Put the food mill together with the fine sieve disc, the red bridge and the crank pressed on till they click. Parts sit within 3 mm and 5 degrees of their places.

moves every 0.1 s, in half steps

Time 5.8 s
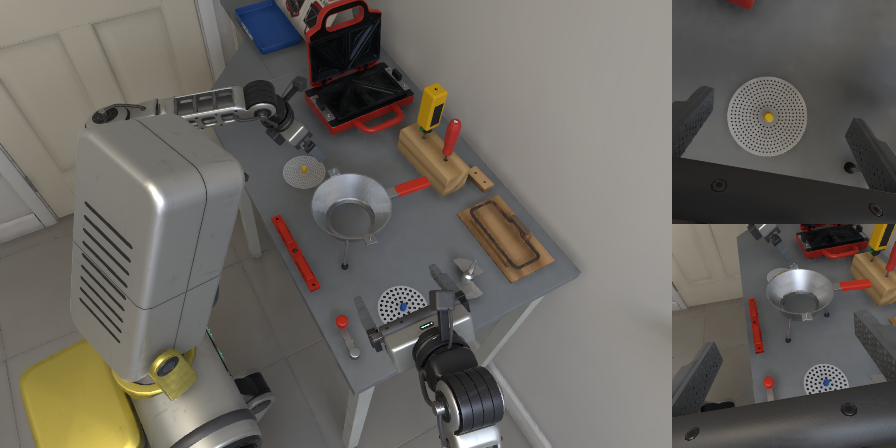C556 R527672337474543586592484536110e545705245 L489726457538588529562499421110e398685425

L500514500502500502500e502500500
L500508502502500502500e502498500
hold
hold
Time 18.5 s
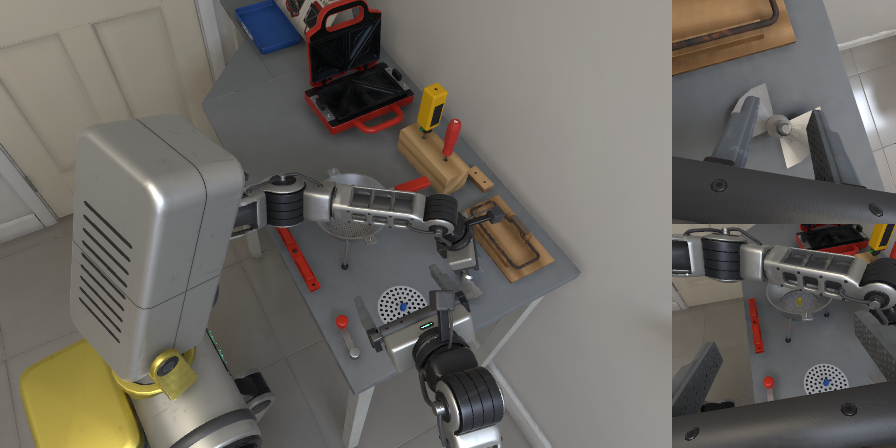C556 R527672337474543586592484536110e544705245 L581738381553585498496500400041e481694392

L500538500
L500520500
hold
hold
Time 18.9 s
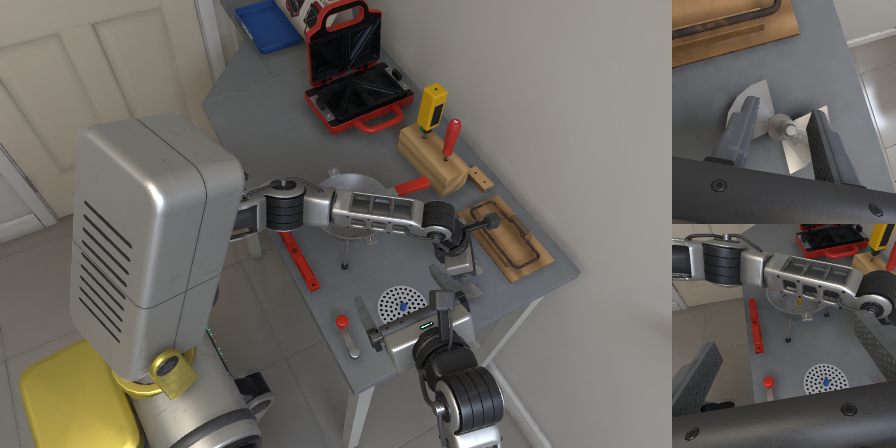C556 R527672337474543586592484536110e544705245 L581742381553585498497500400041e480696391

L500500500500500500460
hold
hold
hold
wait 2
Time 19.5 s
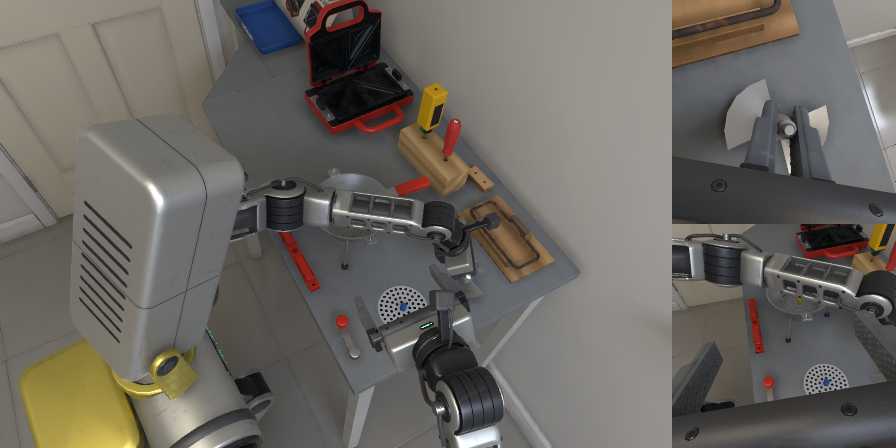C556 R527672337474543586592484536110e544705245 L581742381553585498497500400012e480696391

L498476500500498500500
L493452503500496500500
L475428509500492500500
L455418517500490500500
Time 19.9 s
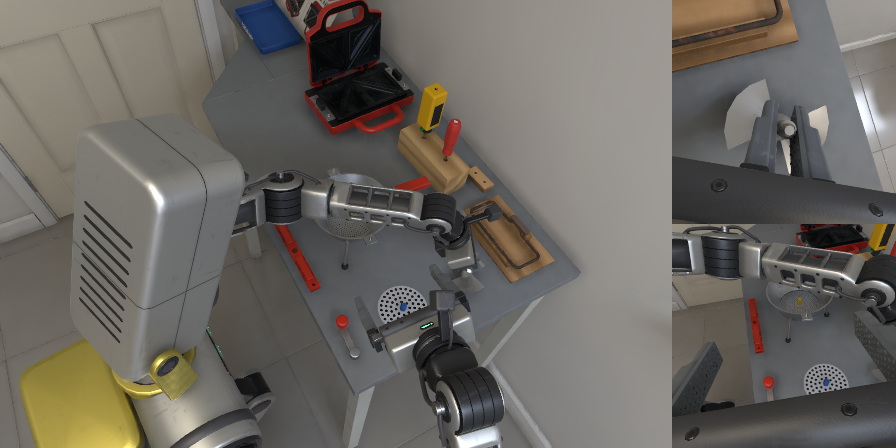C556 R527672337474543586592484536110e544705245 L579733382553585500500500400012e479693395

L440414522500488500500
L431422526500488500500
L424428530500488500500
L421434534498488502500
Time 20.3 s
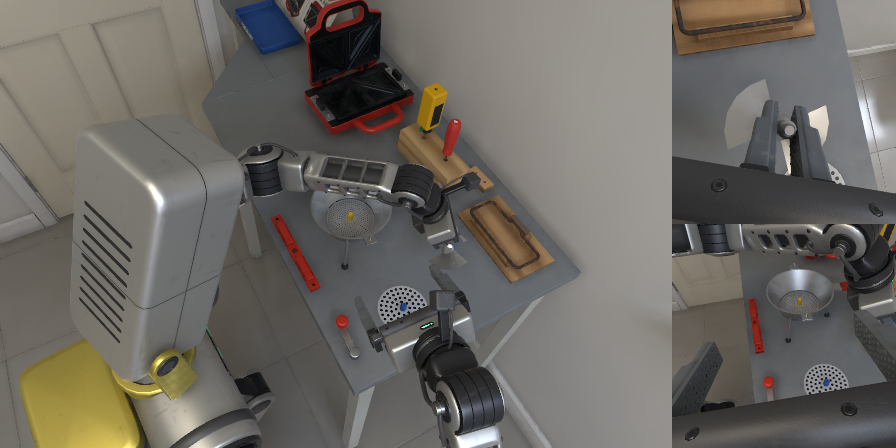C556 R527672337474543586592484536110e544705245 L564716387553584505509501400012e469689408

L416442535498490502500
L414448538500490500500
L409458541500488500500
L406466545500488502500
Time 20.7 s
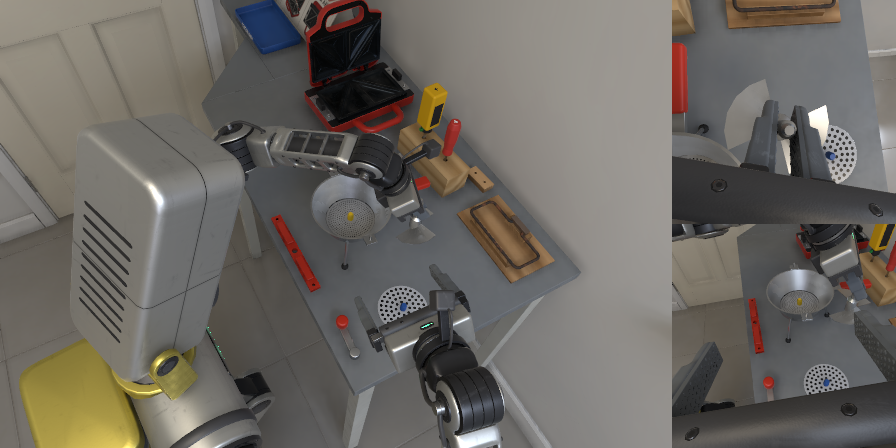C556 R527672337474543586592484536110e544705245 L546705395553584509517500401012e456686418

L405480549500490502500
L406494553500490502500
L408514553500488502500
L415532551500488500500
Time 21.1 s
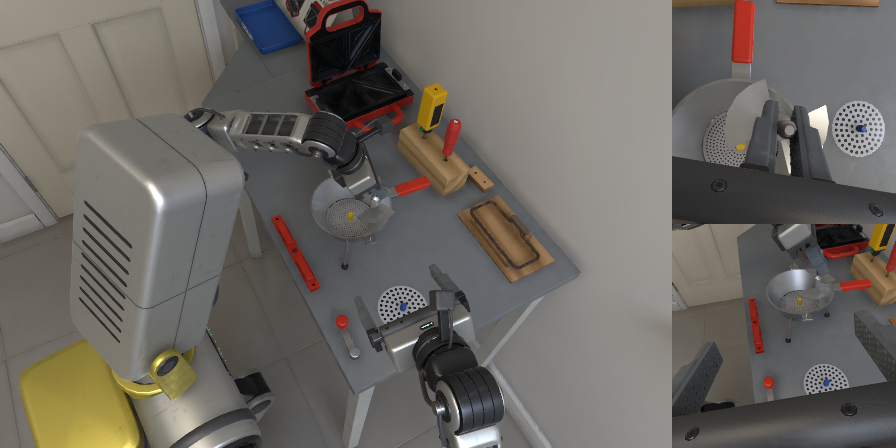C556 R527672337474543586592484536110e544705245 L526703406551585513525500403012e438686426

L438554540500488500500
L464566525500490500500
L485562511
L495546503
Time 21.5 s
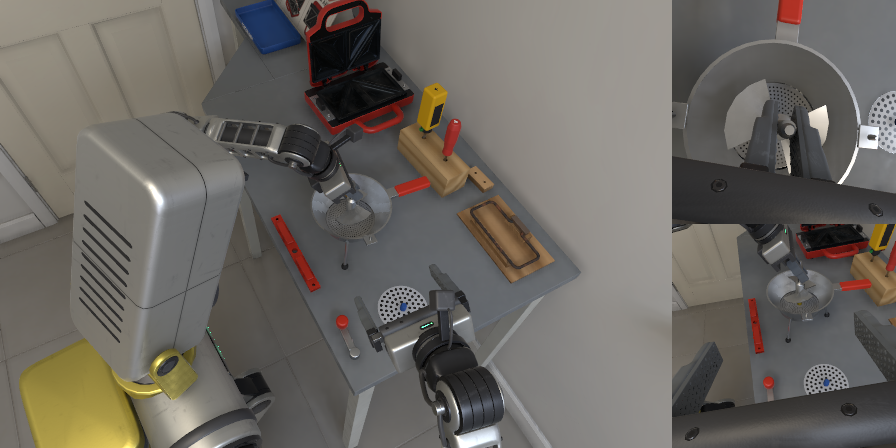C556 R527672337474543586592484536110e544705245 L517716412551585517531500405012e424690427

L500524500
L500508500
L500500500
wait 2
L500502500
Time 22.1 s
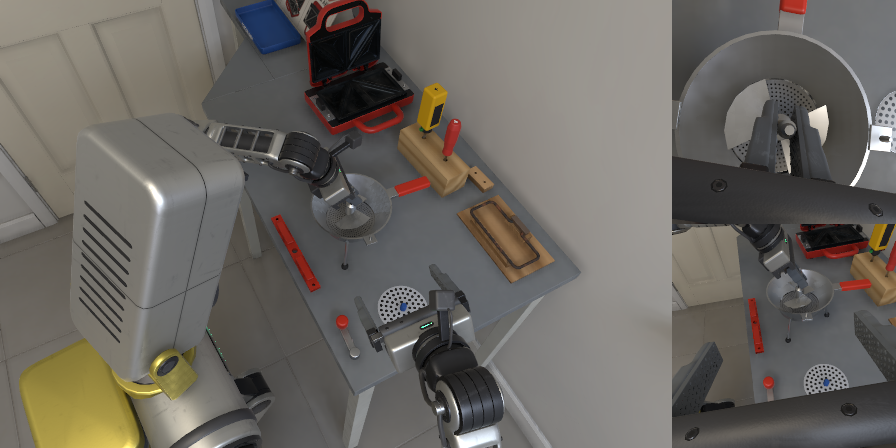C556 R527672337474543586592484536110e544705245 L517719412551585517531500405012e423691427

L500506500
L500510500
L500512500
L498512500
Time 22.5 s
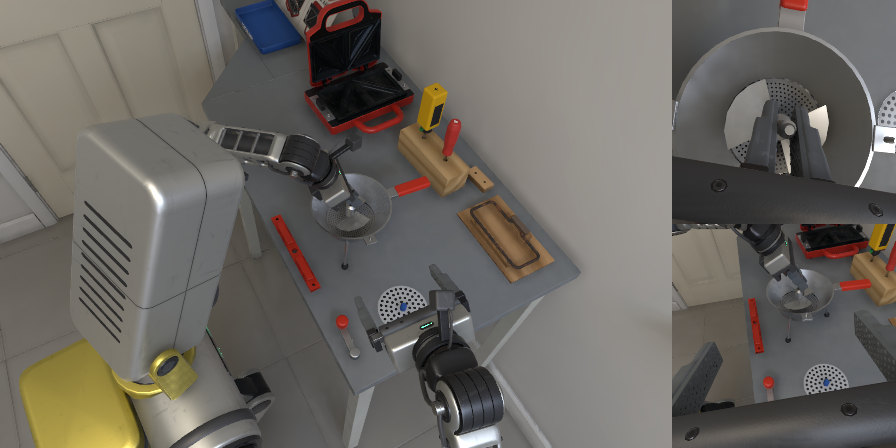C556 R527672337474543586592484536110e544705245 L517721412551585517531500405012e423692427

L498510500
L500508500
L500510498
L500510498
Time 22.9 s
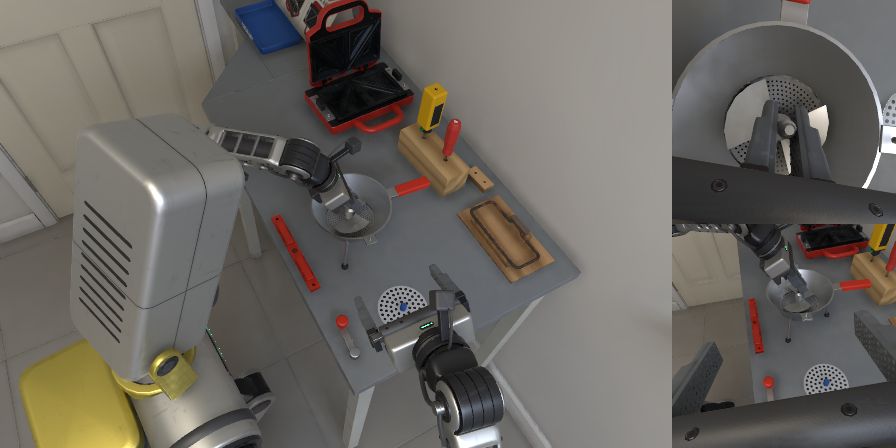C556 R527672337474543586592484536110e544705245 L517724412551585517531500405012e423693427

L500510500
L500510500
L500510500
L500506500
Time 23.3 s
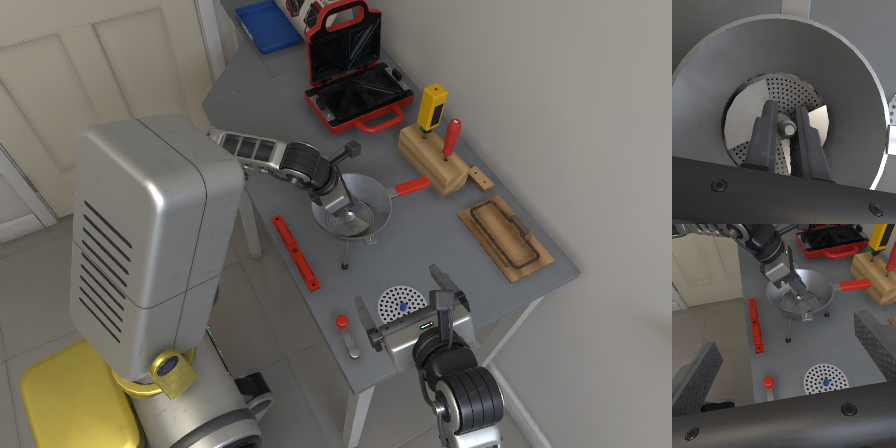C556 R527672337474543586592484536110e544705245 L517726412551585517531500405012e422694426

hold
hold
L500502500500500500529
hold
hold
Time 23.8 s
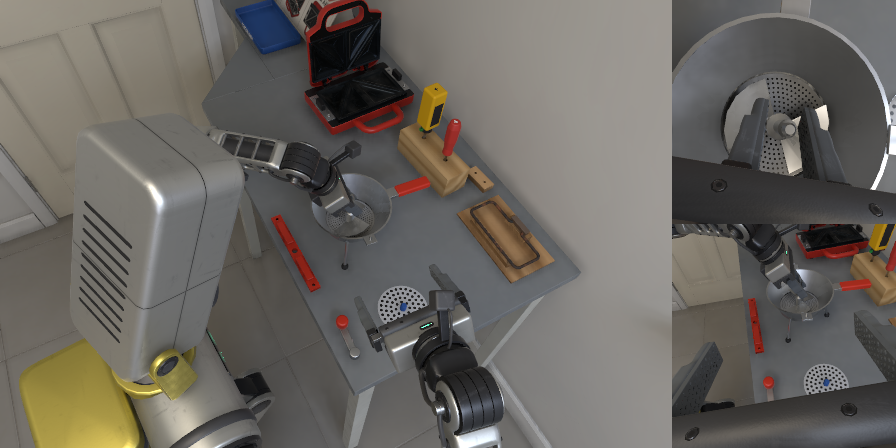C556 R527672337474543586592484536110e544705245 L517726412550585517531500405040e422694426

hold
L500500500
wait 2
L500476500
L500448500500500500495
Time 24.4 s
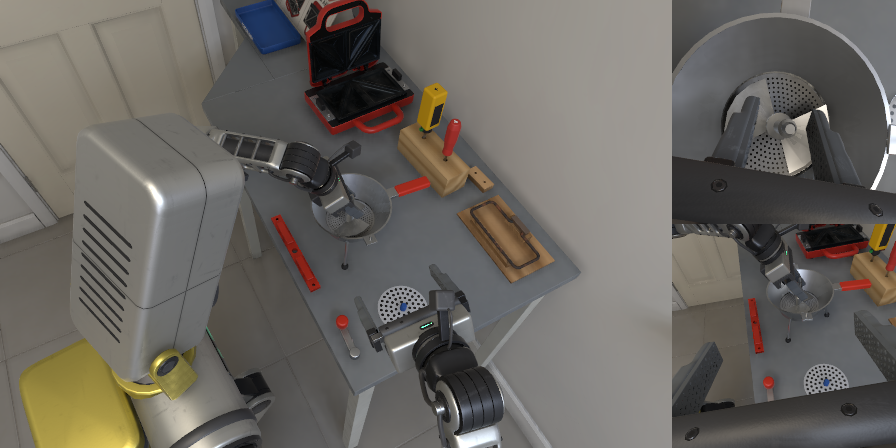C556 R527672337474543586592484536110e544705245 L517724412551585517531500405041e422693427

L498426500502506500500
L492418500504512501500
L470432504505522503500
L447458507507530504500
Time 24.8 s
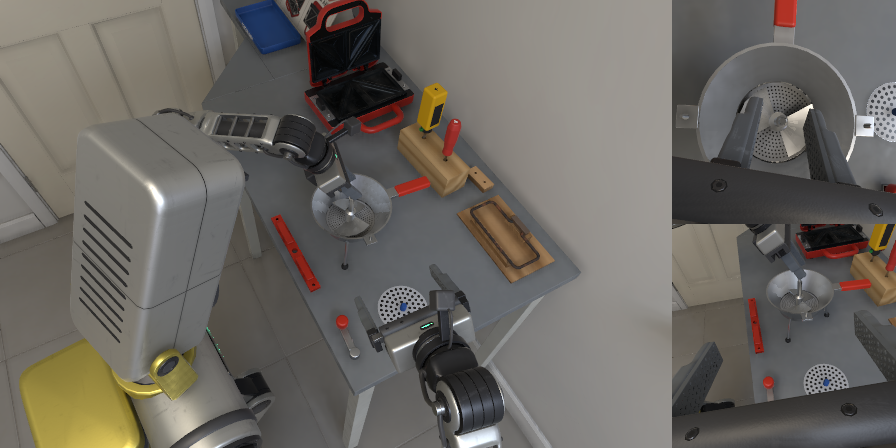C556 R527672337474543586592484536110e544705245 L514709412551585514522503403036e422687428

L430486509505536503500
L422506509505536503500
L423518507505536503500
L423526505503536505500
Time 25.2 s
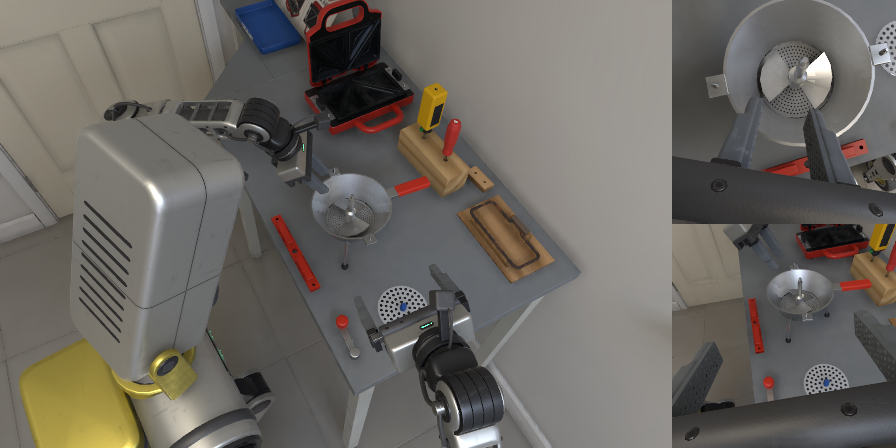C556 R527672337474543586592484536110e544705245 L498709414552585505496508400036e402682427

L425532506501536504500
L427536504501538504500
L430542501501538504500
L437544498499536504500
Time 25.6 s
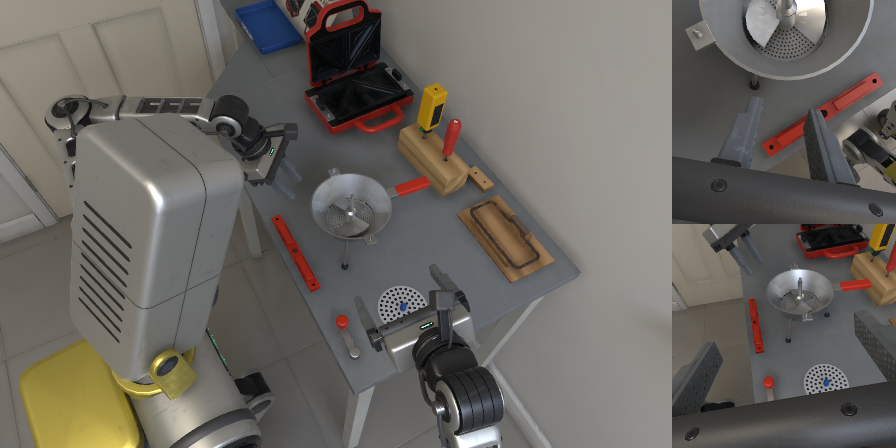C556 R527672337474543586592484536110e544705245 L482716415549587492468508405036e383673420

L446546494497536503500
L455550492497538503500
L468552487497538503500
L484550480497536503500
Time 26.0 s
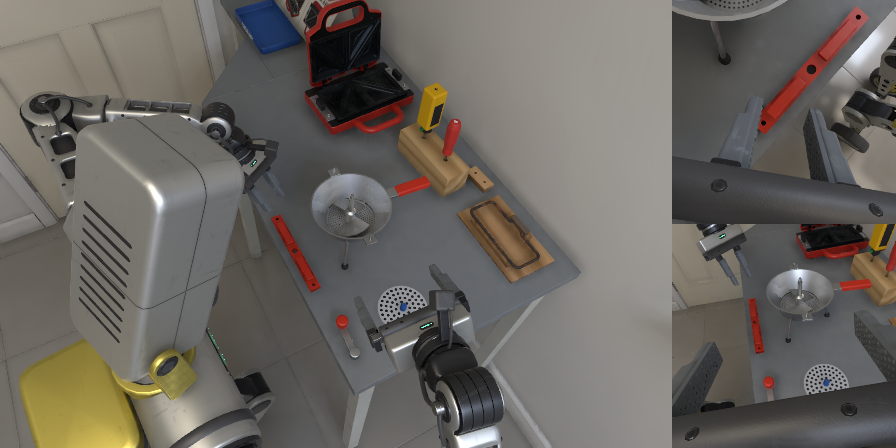C556 R527672337474543586592484536110e544705245 L472727413542588477444506417036e378669417

L504544474496536501500
L518536473494538501500
L531528472494538501500
L535524473494536501500
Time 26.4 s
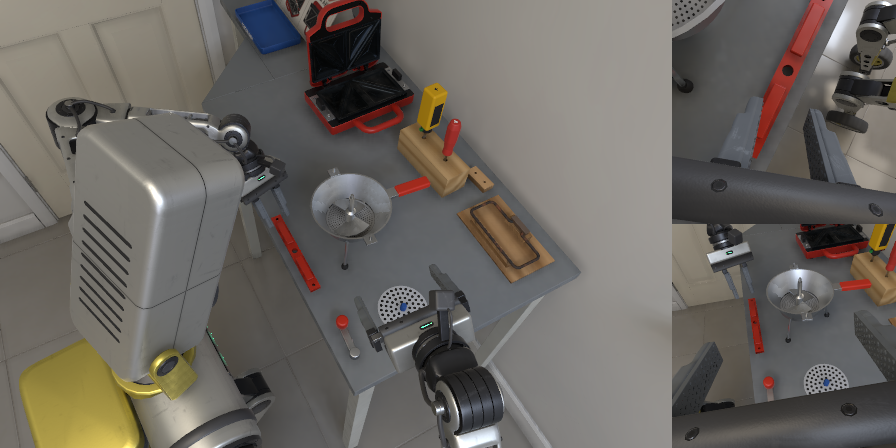C556 R527672337474543586592484536110e544705245 L475735407533587463423502436036e386677421

L530520476494534501500
L523516480494532499500
L513510488496520499500
hold
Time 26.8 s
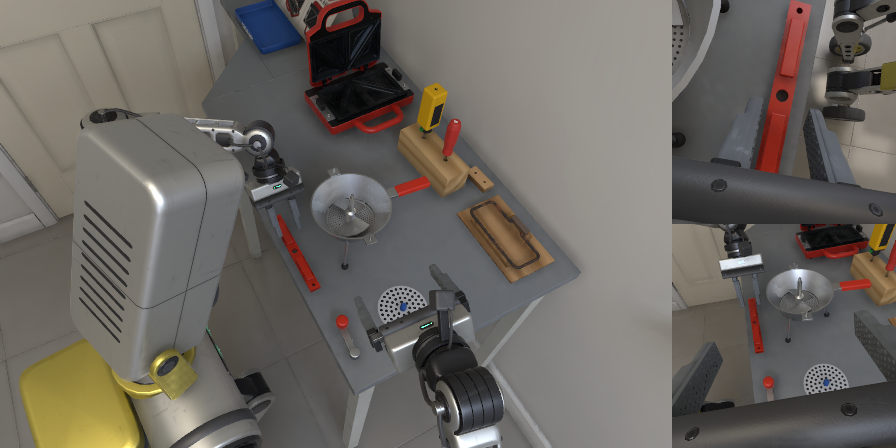C556 R527672337474543586592484536110e544705245 L480738403524585453411500454036e395686424

hold
hold
L500516500
L500534500
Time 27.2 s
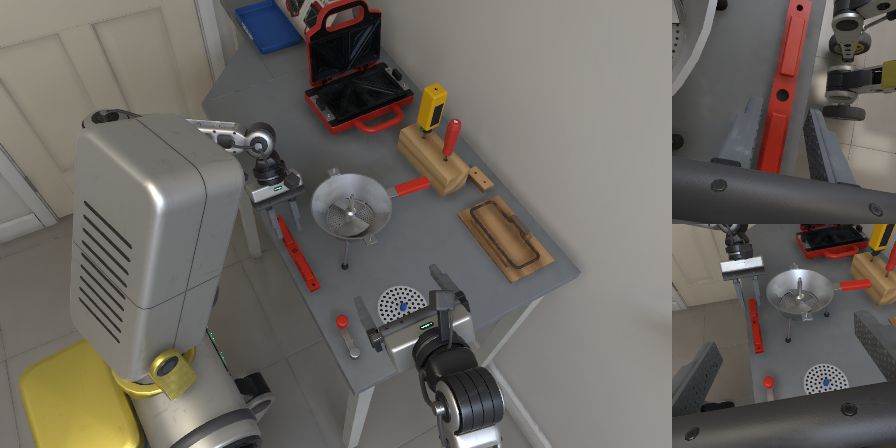C556 R527672337474543586592484536110e544705245 L480741403524585453411500454036e395686424

L500546500
L500548500
L500540500e506504501
L500530500
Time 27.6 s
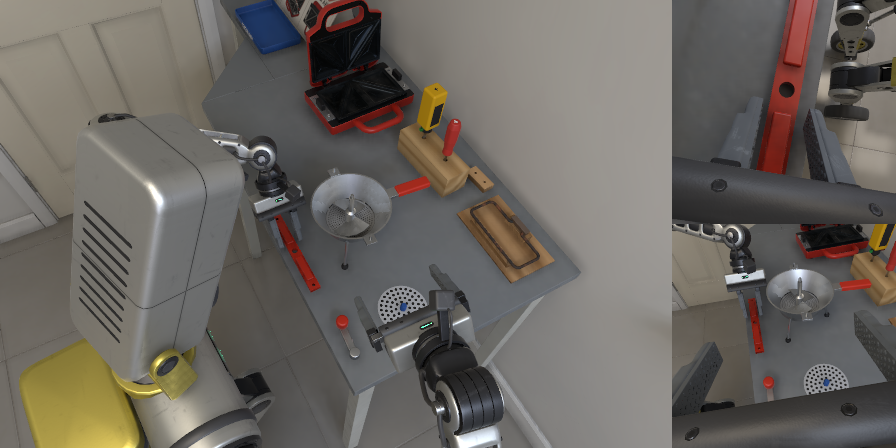C556 R527672337474543586592484536110e544705245 L480750403524585453411500454036e397688424

L500514502
hold
hold
hold
L500500500500500500465
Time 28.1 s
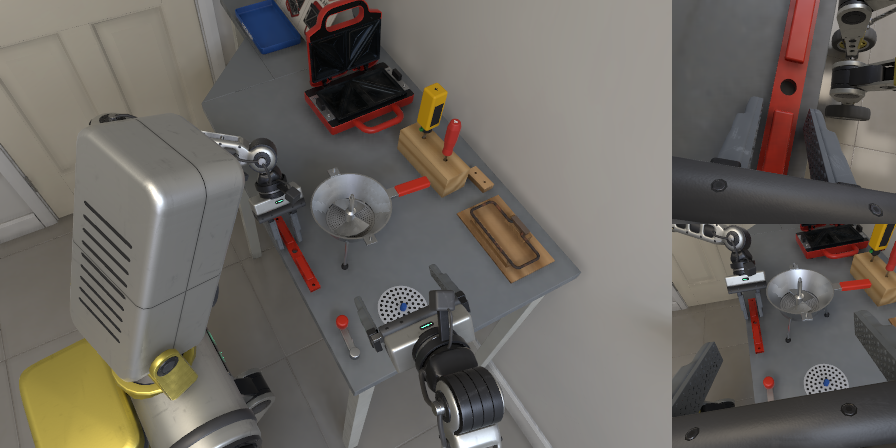C556 R527672337474543586592484536110e544705245 L480751403524585453411500454036e397688424

hold
L500500500
hold
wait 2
L500478500
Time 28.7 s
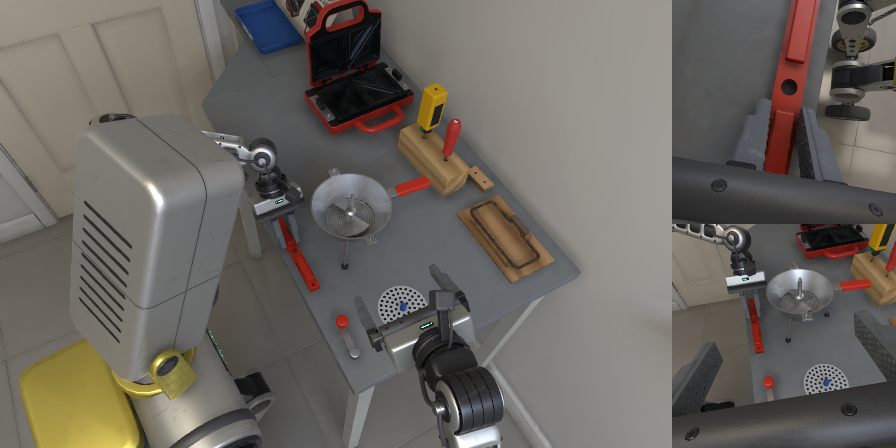C556 R527672337474543586592484536110e544705245 L480751403524585453411500454023e397688424

L500452500
L500424502
L499408504500502500500
L499398506
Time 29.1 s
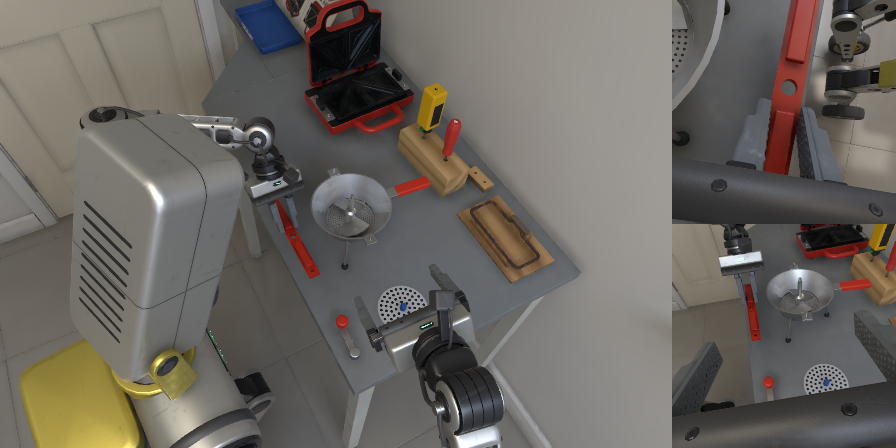C556 R527672337474543586592484536110e544705245 L480734404524585453411500455023e395684424

L502398511
L520408521500504500500
L545420528
L571440532498504500500
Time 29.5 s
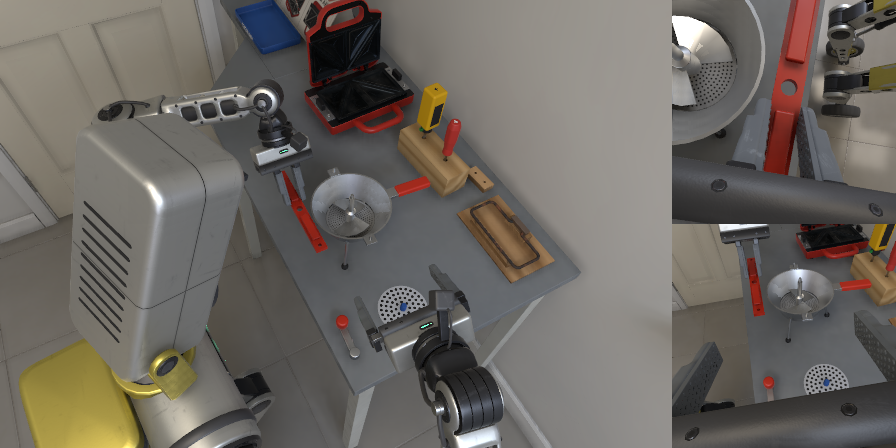C556 R527672337474543586592484536110e544705245 L486714409523585452410500457023e401683426

L585458533500504500500
L592470529500504500500
L593478525500504500500
L582494520502504500500
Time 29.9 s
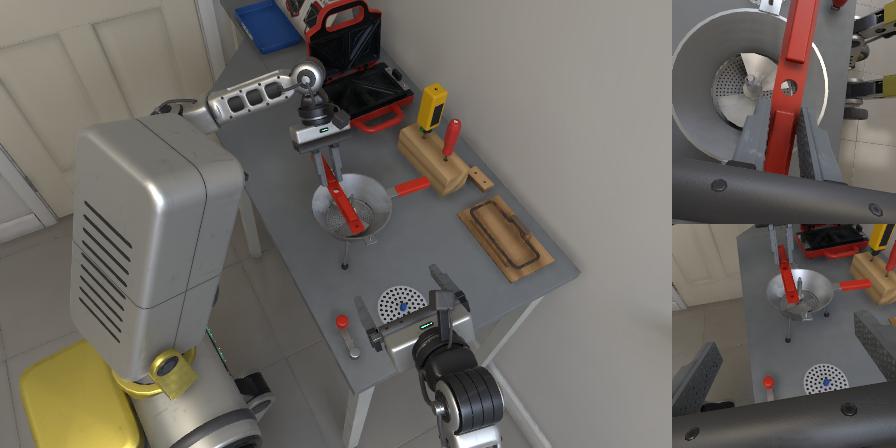C556 R527672337474543586592484536110e544705245 L506708415521585451408499460023e425686428

L562508514502504498500
L535520508
L511526505
L500526502500500500500
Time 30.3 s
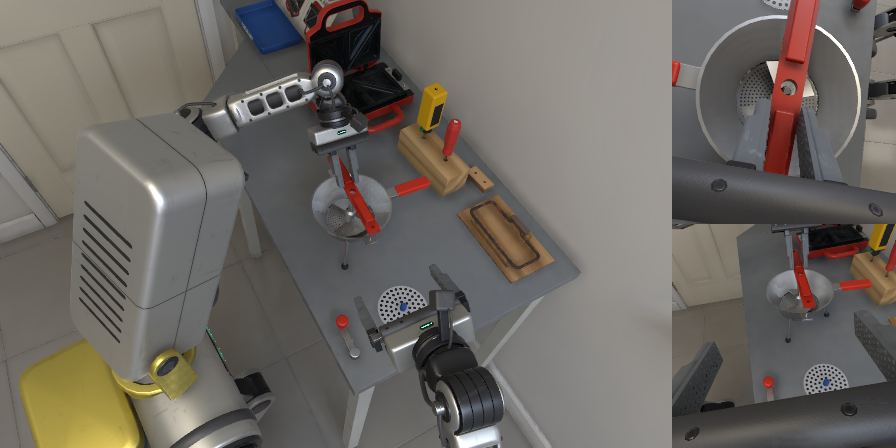C556 R527672337474543586592484536110e545705245 L512712416521585451408500461023e434686427

L500520500
L500512500
L500506500
hold
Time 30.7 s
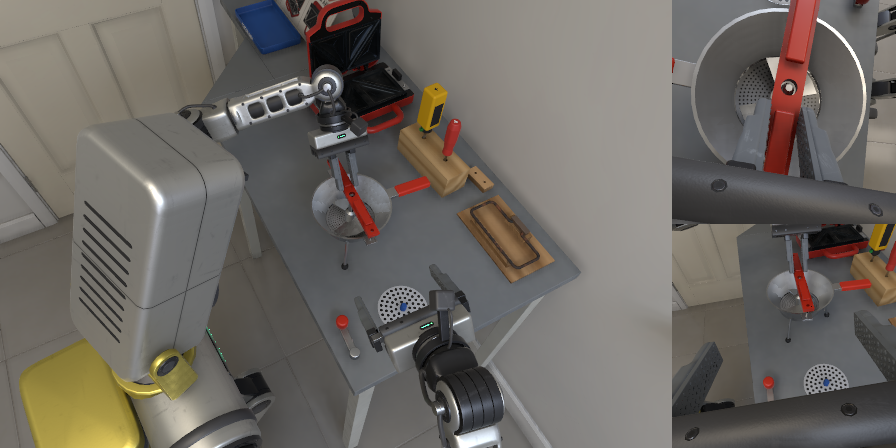C556 R527672337474543586592484536110e544705245 L512715416520585451408500461023e433688427

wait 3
L500500500
L500504500
L500508500
L500512500
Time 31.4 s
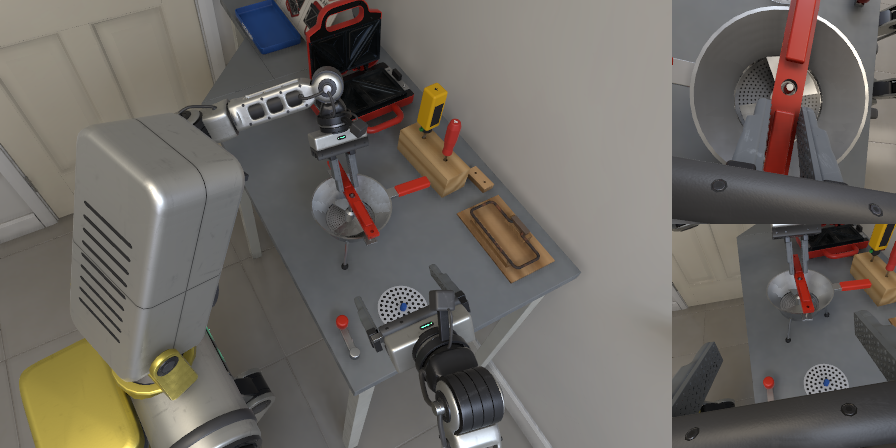C556 R527672337474543586592484536110e544705245 L512716416520585451408500461023e433688426

L500512500
L500510500
L500510500
L500510500
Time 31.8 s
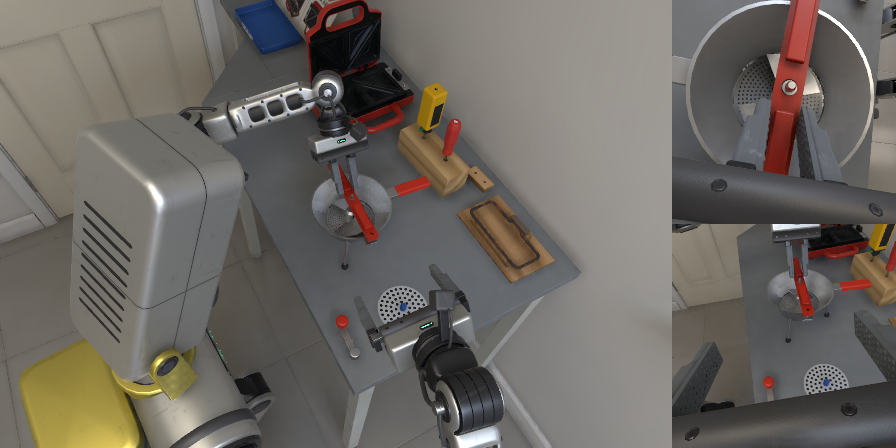C556 R527672337474543586592484536110e544705245 L512718416520585451408500461023e433689426

L500510500
L500510500
L500512500
L500512502
